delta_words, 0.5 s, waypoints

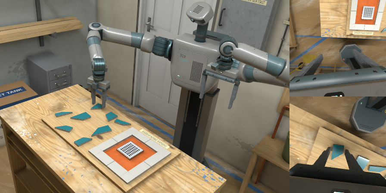R -206 931 1489, 0 100 0, 89 0 -46, 62. L 376 646 1130, 0 100 0, -83 0 55, 128. Camera 974, 4 50 87, 100 -8 0

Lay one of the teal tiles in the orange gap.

R down 7 near 1 tipaway 0 L right 0
